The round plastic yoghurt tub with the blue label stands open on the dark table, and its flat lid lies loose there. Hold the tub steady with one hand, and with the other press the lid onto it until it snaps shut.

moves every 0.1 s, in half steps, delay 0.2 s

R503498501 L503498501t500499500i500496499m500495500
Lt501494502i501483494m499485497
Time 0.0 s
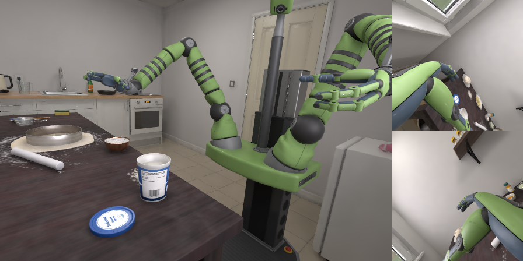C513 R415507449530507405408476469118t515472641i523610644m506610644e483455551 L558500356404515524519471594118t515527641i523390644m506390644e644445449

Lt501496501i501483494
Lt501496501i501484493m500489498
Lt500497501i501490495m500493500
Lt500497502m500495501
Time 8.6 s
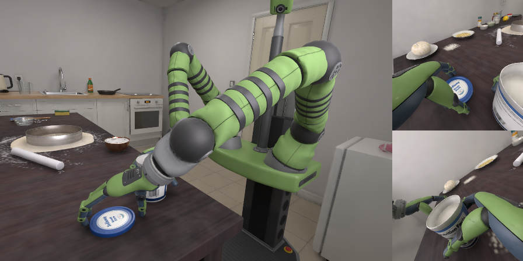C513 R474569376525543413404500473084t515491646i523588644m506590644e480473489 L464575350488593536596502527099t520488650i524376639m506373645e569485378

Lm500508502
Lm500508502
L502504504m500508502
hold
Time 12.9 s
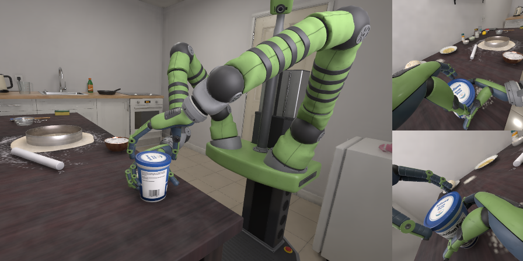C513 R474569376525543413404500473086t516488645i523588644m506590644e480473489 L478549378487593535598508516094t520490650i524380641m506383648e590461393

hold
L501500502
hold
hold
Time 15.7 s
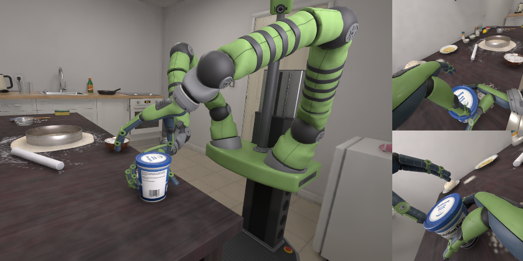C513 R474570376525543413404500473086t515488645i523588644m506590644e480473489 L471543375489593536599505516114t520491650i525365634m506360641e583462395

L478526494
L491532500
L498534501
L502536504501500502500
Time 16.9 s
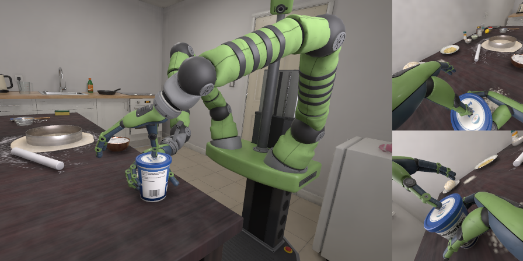C513 R474570376525542413404500473086t515488645i523588644m506590644e480473488 L465547373490593536599504517113t525492650i525366635m506362641e577466392

Rt500500499i500502500m500502500 L513416505t491530486
Rt501502499i500502499m500503499 L527394506t501502499
R502496504t500500499i500503500m500503500 L542400510t504495503
R498492514t501494500i500513500m500510500 L560414513t504494503
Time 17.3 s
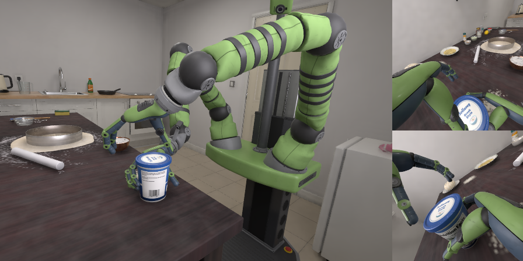C513 R474569376525543413404500473092t515485644i523591644m506592644e481473489 L466538374488593535598506516118t511534637i523389643m506389644e581463395

R492484527t501487498i500519500m500515500 L576428515
R487474549t500485495i500517499m500515499 L591444517t501497501
R481464567t500491496i500508499 L598456518
R474452590t500497499i500501500m500503500 L593468518
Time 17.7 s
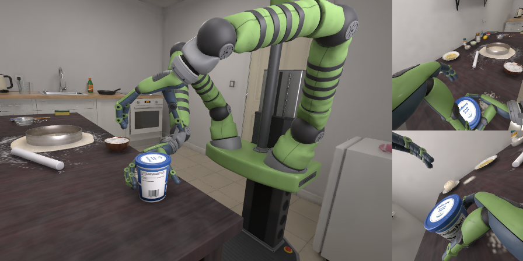C513 R474568379525543413404500473114t516478643i524607644m506605644e480471492 L476526376488593535598507517118t515528640i523389643m506389644e593456400

R469442603 L582476517
R466432611 L565484513
R467430609 L548488510
R468432597 L528492505
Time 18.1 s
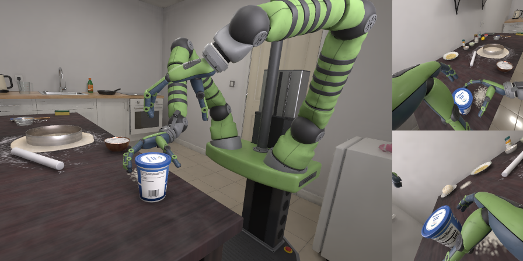C513 R468558396524542413404500473118t515472641i524611644m506611644e480462509 L492520378487593535598507517118t515528641i523389643m506389644e606451405

R471438583 L514496502
R477448562
R483460547
R492476527
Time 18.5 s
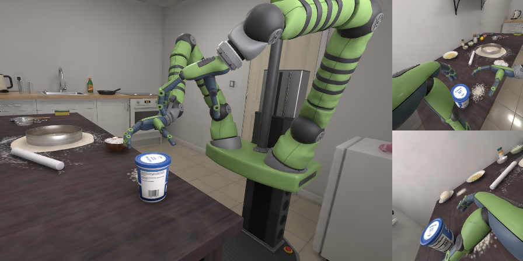C513 R464549409524542413404500473118t515472641i524610644m506611644e484455527 L496519379488593535598507516118t515528641i523389643m506389644e609450406

hold
hold
R501498502
hold
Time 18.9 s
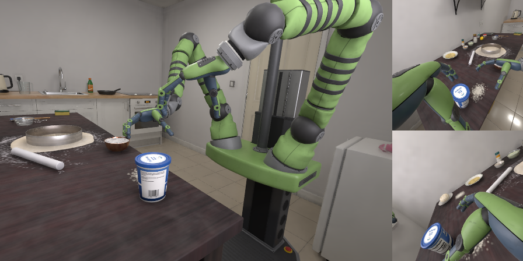C513 R462545414525543413404500473118t515472641i524610644m506611644e486453532 L496520379488593535598507516118t515528641i523389643m506389644e609450406

hold
hold
hold
hold
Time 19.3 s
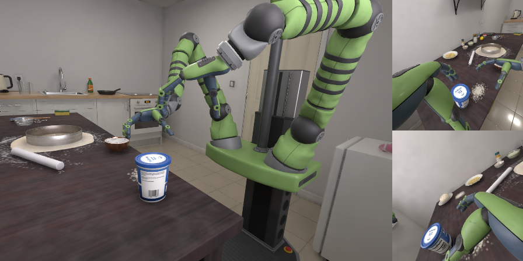C513 R462545414525543413404500473118t515472641i524610644m506611644e486453532 L496520379488593535598507516118t515528641i523389643m506389644e608450406

hold
hold
hold
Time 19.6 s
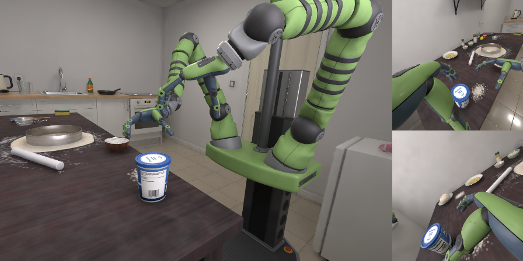C513 R462545414525543413404500473118t515472641i524610644m506611644e486453532 L496520379488593535598507516118t515528641i523389643m506389644e608450406

hold
hold
hold
hold
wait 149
done
